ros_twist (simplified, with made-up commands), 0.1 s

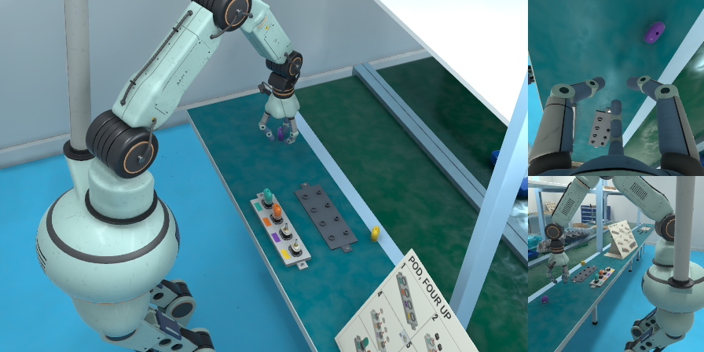R 451 200 89, 0 -1 -100, 97 -23 0, 37, tips 0 -27 147, 23 13 147, -23 13 146. Base. Camera -189 -1161 1348, 29 67 -69, 92 -39 1

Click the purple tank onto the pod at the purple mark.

twist: {linear: {x: 0.103, y: 0.207, z: -0.041}, angular: {x: 0.06, y: -0.02, z: -0.17}}
gripper: {position: 0.036}
thumb: {thumb_x: 0.000, thumb_y: 0.000, thumb_z: 0.000}
index: {index_x: 0.000, index_y: 0.000, index_z: 0.000}
middle: {middle_x: 0.000, middle_y: 0.000, middle_z: 0.000}
cmd_vel: {linear: {x: 0.000, y: 0.000}, angular: {z: 0.00}}
